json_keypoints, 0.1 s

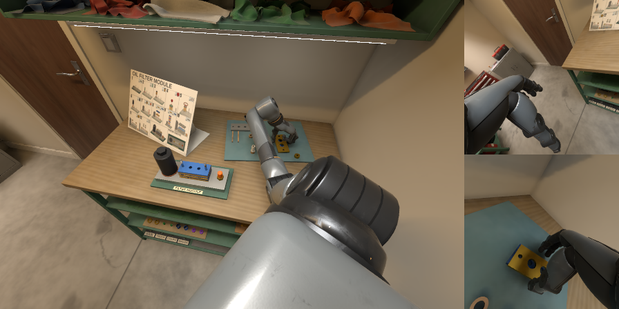R 337 -682 39, 1 0 -100, -74 -67 -1, 62, tips 17 8 124, 27 86 125, 6 86 125, -13 40 65. L 542 272 254, 0 0 -100, -100 0 0, 96, tips 17 13 122, 29 -106 123, 6 -107 125, -18 -107 121. Base. Head -48 48. Camera 103 -58 624, 45 -50 -74, -74 -67 0
{"right": {"points": [335.8, -682.2, 159.0, 367.2, -654.3, 39.4, 306.7, -709.2, 38.7], "thumb": [16.9, 7.6, 123.9], "index": [27.1, 85.8, 125.0], "middle": [5.6, 85.9, 124.5], "ring": [-13.1, 39.6, 65.1]}, "left": {"points": [541.9, 272.4, 374.4, 483.8, 272.3, 254.5, 599.8, 272.4, 254.4], "thumb": [16.9, 12.7, 121.9], "index": [29.1, -106.0, 123.5], "middle": [5.6, -106.9, 124.6], "ring": [-18.0, -107.0, 121.0]}, "base": [0.0, 0.0, 0.000], "head": [-0.839, 0.839]}

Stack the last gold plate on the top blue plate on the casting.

{"right": {"points": [337.5, -680.9, 152.9, 369.1, -652.3, 33.3, 308.1, -708.7, 32.5], "thumb": [17.1, 6.0, 123.8], "index": [27.4, 86.1, 125.2], "middle": [5.6, 86.6, 124.4], "ring": [-13.1, 40.6, 67.1]}, "left": {"points": [541.9, 272.4, 374.4, 483.8, 272.3, 254.5, 599.8, 272.3, 254.4]}, "base": [0.0, 0.0, 0.001]}
